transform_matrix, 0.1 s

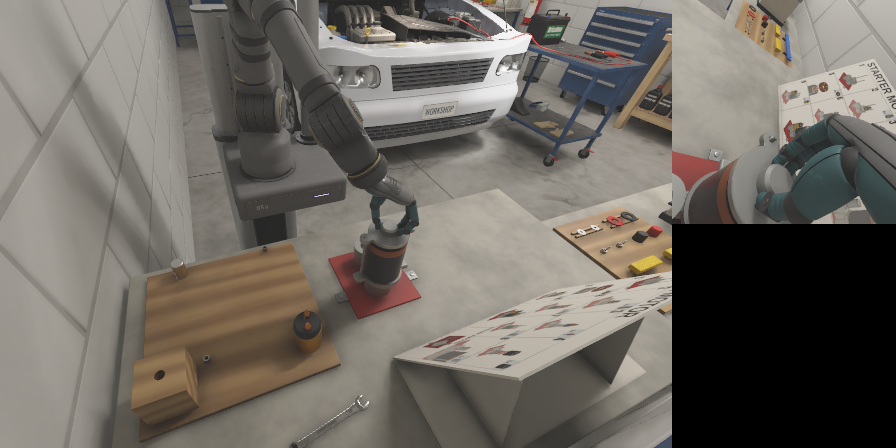R 447 148 998, 1 -1 -100, 50 86 0, 25, tips 13 20 104, 17 57 105, 3 58 105. Base. Camera 799 -112 1379, -68 30 -67, 37 93 4
matrix: -0.864 0.504 0.006 0.447 0.503 0.864 -0.008 0.148 -0.009 -0.004 -1.000 0.998; gripper: 0.025; thumb: 0.013 0.020 0.104; index: 0.017 0.057 0.105; middle: 0.003 0.058 0.105
base: 0.000 0.000 0.000

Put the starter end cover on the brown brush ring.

matrix: -0.863 0.504 0.006 0.447 0.504 0.863 -0.007 0.148 -0.009 -0.003 -1.000 0.992; gripper: 0.010; thumb: 0.014 0.036 0.100; index: 0.017 0.048 0.102; middle: 0.004 0.053 0.104
base: 0.000 0.000 0.001
